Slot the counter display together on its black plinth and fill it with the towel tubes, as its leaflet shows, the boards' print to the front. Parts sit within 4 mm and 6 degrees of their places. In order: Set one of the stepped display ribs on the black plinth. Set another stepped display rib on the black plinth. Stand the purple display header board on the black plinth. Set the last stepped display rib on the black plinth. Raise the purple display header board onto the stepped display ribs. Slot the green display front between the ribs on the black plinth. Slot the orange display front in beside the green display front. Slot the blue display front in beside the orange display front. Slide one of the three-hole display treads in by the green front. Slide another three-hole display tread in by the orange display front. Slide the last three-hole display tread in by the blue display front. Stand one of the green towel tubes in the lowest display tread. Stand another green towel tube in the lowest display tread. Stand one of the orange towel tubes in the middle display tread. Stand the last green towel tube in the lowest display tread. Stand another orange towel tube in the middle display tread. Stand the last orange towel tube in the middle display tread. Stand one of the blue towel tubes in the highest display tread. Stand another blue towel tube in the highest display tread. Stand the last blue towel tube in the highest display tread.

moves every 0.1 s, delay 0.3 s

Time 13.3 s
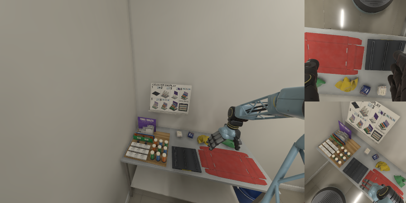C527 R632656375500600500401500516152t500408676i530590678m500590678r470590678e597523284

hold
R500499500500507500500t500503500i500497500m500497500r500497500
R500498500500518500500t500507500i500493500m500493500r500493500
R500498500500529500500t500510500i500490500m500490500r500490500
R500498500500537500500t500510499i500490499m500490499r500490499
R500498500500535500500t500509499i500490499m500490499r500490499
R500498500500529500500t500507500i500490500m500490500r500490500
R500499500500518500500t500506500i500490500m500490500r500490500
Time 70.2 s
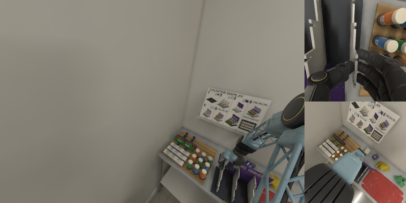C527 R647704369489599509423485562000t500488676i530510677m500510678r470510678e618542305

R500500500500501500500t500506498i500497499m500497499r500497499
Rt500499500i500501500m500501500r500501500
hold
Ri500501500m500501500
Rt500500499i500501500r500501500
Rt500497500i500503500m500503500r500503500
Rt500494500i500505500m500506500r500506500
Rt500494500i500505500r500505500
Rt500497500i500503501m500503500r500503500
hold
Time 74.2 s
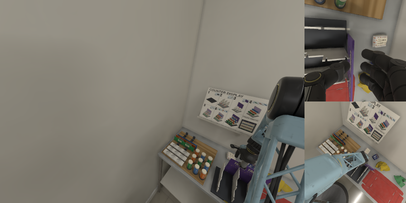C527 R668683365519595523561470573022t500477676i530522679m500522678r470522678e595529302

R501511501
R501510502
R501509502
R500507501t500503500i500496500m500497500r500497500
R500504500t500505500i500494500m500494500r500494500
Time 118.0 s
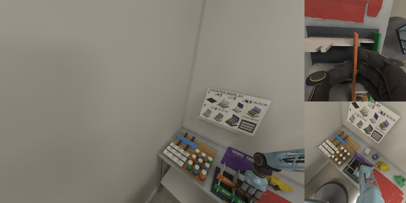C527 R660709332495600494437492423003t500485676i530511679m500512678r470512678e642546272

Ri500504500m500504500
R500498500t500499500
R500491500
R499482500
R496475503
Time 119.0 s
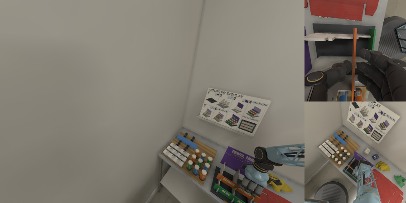C527 R655696336495600494436492423015t500480676i530518678m500518678r470518678e634539270

R452507545500502501500i500501500
R455515548500502500500
R464517554501502500500
R472514559
R481508563501501500500
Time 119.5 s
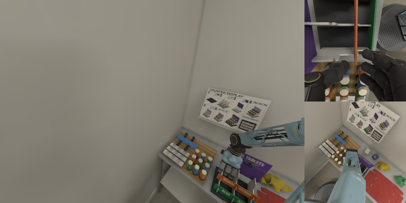C527 R630695360495600494433492426023t500475676i530522678m500522678r470522678e627539288

R486505566
R488504567501501500500
R490505567
R491508566
R490512566501501499500
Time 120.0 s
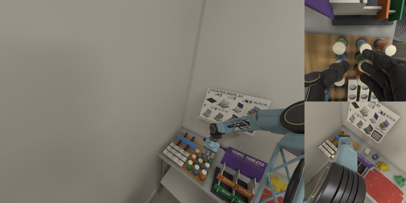C527 R619700394495600494432492427024t500475676i530523678m500522678r470522678e627553313

R489517565
R489521563
R490525557501500500500
R491528549
R494526531
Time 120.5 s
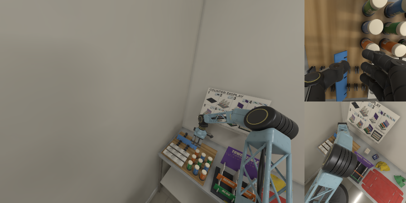C527 R614708430495600494431492428024t500475676i530523678m500522678r470522678e622576337

R498521514
R501511504
hold
hold
hold
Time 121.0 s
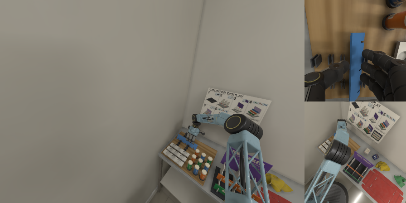C527 R611719445495600494431492428024t500475676i530523678m500522678r470522678e618592349

hold
R501500500500501500500
hold
hold
R500501500
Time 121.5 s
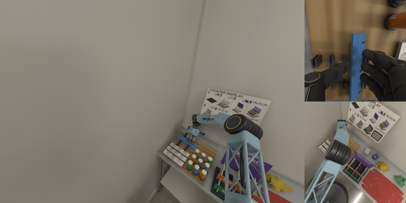C527 R611719445495600495431493428024t500475676i530523678m500522678r470522678e618592349

R501503500
R501506500
R500509499
R499511499
R500511500
R500510500
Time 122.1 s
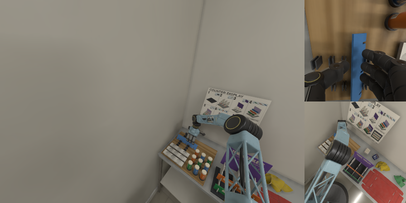C527 R611721445495600495430493428024t500475676i530523678m500522678r470522678e618593350

R500508500
R499504500
R499501500t500502500i500498500m500498500r500498500
R497500497i500499500m500499500r500499500
R495501494t500505498i500497499m500497499r500497499
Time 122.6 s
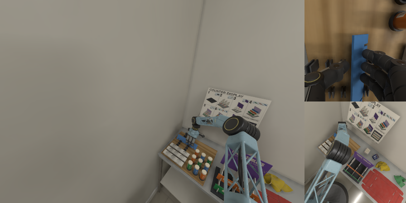C527 R611727445495600495430493428024t500475676i530523678m500522678r470522678e618596351

R493500492i500498499m500498499
R492498492
R493496492
R494496493t500505499
R495496494t500503500i500499500m500499500r500499500
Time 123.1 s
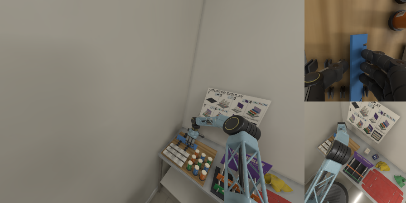C527 R609726443495600495430493428022t500475676i530520677m500520677r470520678e618593350

R495496496t500498502i500500501m500500501r500500501
R497497497t500500502i500497501m500497501r500497501
R498499498t500503501i500496501m500496501r500496501
Rt500505500i500495500m500495500r500495500
Rt500506500i500494500m500494500r500494500
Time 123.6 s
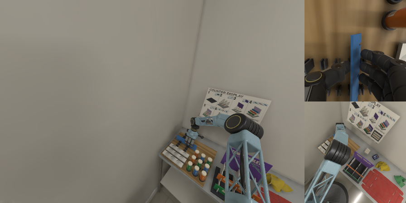C527 R606724440495600495430493428017t500479675i530520678m500519678r470519678e617590349

R500499500t500505500i500494500m500494500r500494500
Rt500505500i500494500m500494500r500494500
Rt500501500i500494500m500494500r500494500
Rt500508496i500496498m500496498r500495498
Rt500518492i500492496m500492496r500492496
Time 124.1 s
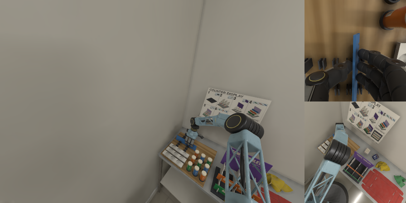C527 R606724440495600495431493428004t500485676i530512679m500512679r470512679e617589348

Rt500525487i500490494m500489494r500489494
Rt500522488i500489494
Rt500522489i500487494m500487494r500487494
hold
Ri500487495
